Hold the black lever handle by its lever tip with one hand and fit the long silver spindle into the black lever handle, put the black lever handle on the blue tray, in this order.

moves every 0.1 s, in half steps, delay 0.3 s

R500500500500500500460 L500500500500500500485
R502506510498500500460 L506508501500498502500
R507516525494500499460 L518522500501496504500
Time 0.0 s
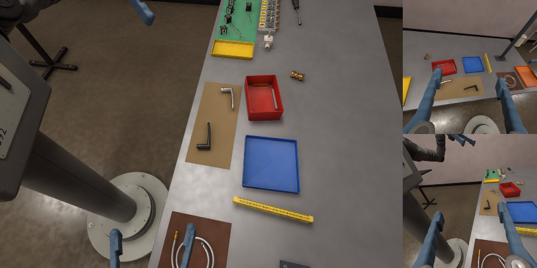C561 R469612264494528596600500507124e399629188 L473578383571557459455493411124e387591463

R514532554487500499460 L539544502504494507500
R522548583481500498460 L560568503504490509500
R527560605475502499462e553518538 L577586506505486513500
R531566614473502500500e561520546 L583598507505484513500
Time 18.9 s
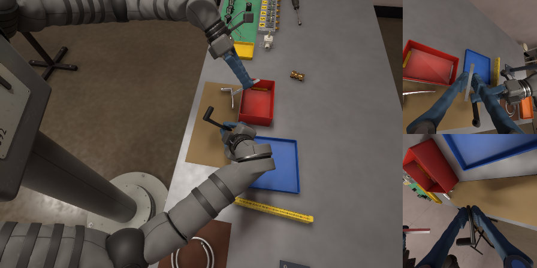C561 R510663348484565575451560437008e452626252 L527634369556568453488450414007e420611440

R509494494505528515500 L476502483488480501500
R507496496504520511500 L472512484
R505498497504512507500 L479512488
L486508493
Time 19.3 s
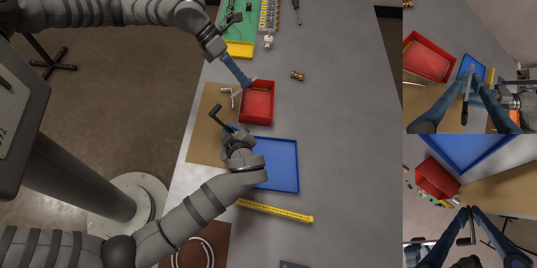C561 R512662347493561579434557450008e448631250 L525632367564563457501443418007e417614440

hold
hold
hold
hold
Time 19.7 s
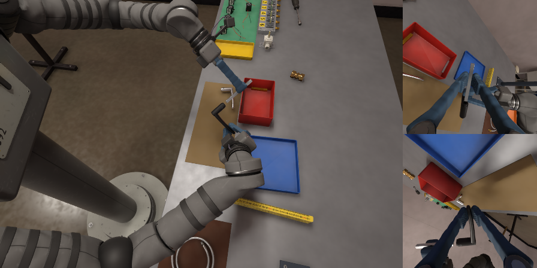C561 R512662347496559581428554457008e445633249 L521634365565563457504441419007e414617441

L500502500
L500506500500500498500
L496508499
L493508497
L491506496
L490506494
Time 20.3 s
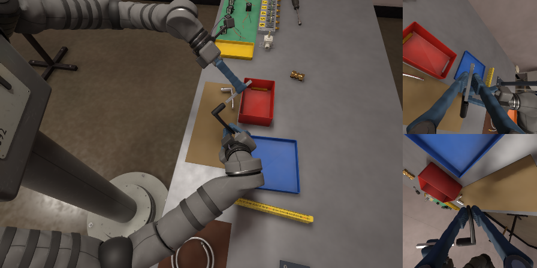C561 R512662347496559581428554456008e445633249 L521634365565563457504441419007e414617440

L490506494
L490506494
L489508494
L489506496
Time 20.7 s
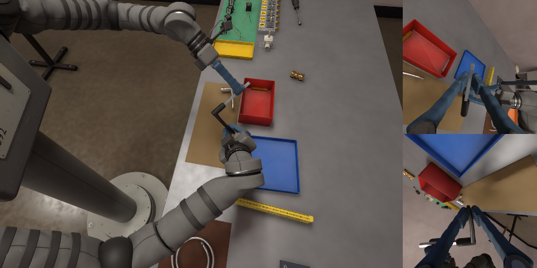C561 R512662347496559581428554456008e445633249 L520635364566562457504441419007e413618441

L489506496
L491506496
L490508494
L490506494
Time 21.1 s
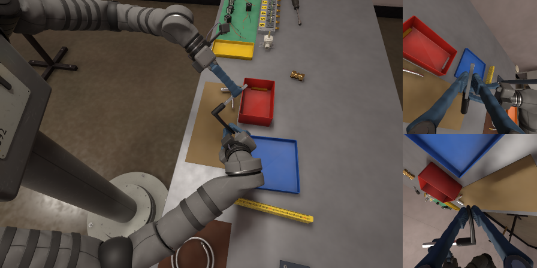C561 R512662347496559581428555456008e445633249 L518637363566562457504441419007e412619441

L490506494
L491506496
hold
hold
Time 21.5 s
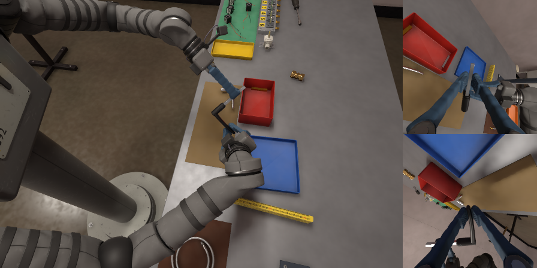C561 R512662347496559581428554456008e445633249 L516638362566562457504441419007e411619441

hold
L498502498500500502527
hold
hold
hold
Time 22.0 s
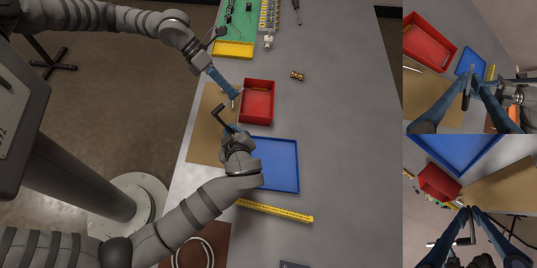C561 R512662347496559580429555456008e445633249 L516638362566562457504441419007e410620441

hold
hold
L498498500
L486488509
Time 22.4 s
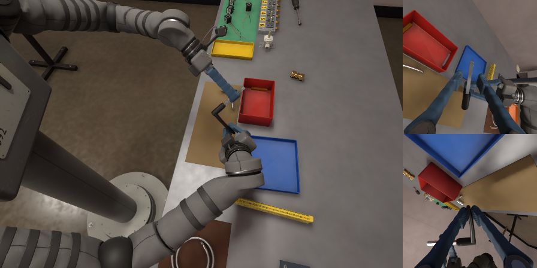C561 R512662347496559580428554456008e445633249 L515638362565563458504441419034e410619441

R500500498500502500500 L472474520
R503500493496504501500 L452458545
R509504486490506502500 L443452566
R519506473480510504500 L441454586
R526512462471514506500 L446464591
R532514450463520508500 L462474578
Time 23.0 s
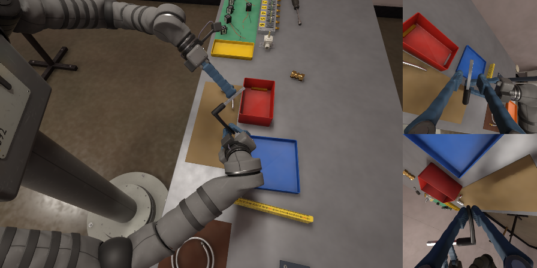C561 R512662346497560580428554457008e445634249 L511635365566563458504441419034e407617444

R533514446459522509500 L473484557
R534514441459522509500 L486492532
R536514441459522511500e543442493
R536514441459522511500e546434496
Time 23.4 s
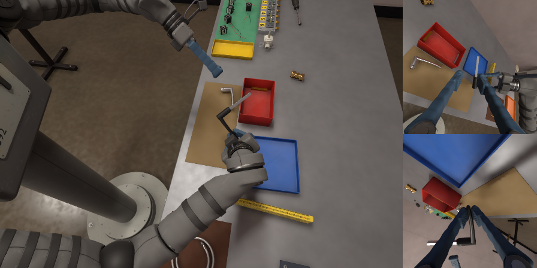C561 R516664341500571571423545455008e448630247 L502628380566563458504441419034e394607455

R536514441457522509500e549426500
R534514441457522509500e546426506
R534514441459522509500e545422517
R534514441459522509500e539424530
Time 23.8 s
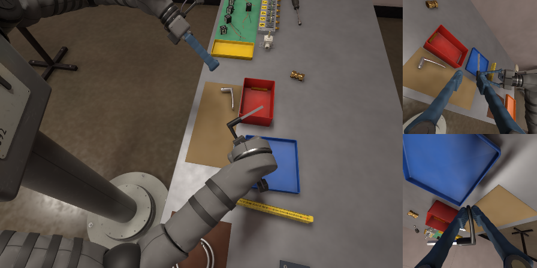C561 R523667330504588548414527457008e457618246 L500627383565563458504441419034e391604458

R534512441459522509500e536426541
R532514442459522509500e528434555
R531516446461520508500e523442567
R524530458471516506500e512462565
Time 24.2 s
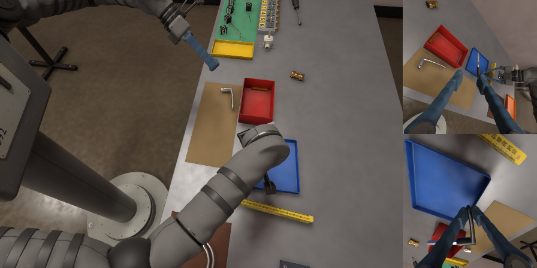C561 R528669321504596527408514463008e463608248 L501627383565563458504441419034e391604458

R516542472480510502500
R509548484490506500500
R505544493
R502532498
